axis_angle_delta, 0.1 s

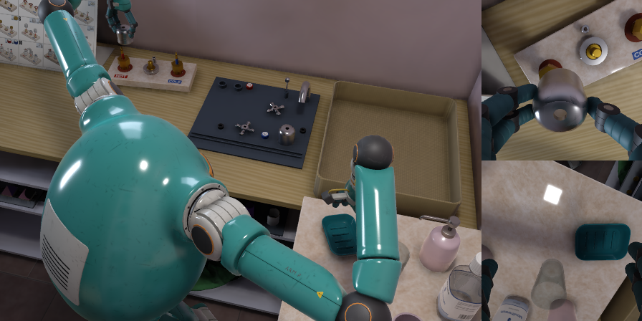R 303 -382 254, 0 1 -100, 50 87 1, 126, tips 0 -75 146, 12 74 147, -12 74 147. L 384 685 193, 0 -1 -100, 20 -98 1, 46, tips 0 31 145, 12 -32 147, -12 -32 147. Base. Camera -335 -725 1187, 46 51 -73, 75 -66 1

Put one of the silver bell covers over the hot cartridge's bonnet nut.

right position: 0.0 0.0 0.0; rotation: -0.88 0.48 0.02 0.1; thumb: 0.0 0.0 0.0; index: 0.0 0.0 0.0; middle: 0.0 0.0 0.0
left position: -1.1 1.8 -1.7; rotation: -0.12 -0.11 0.99 0.5; gripper: 3.1; thumb: 0.0 -1.7 -0.4; index: 0.0 1.4 -0.3; middle: 0.0 1.3 -0.2
base: 0.0 0.0 0.0
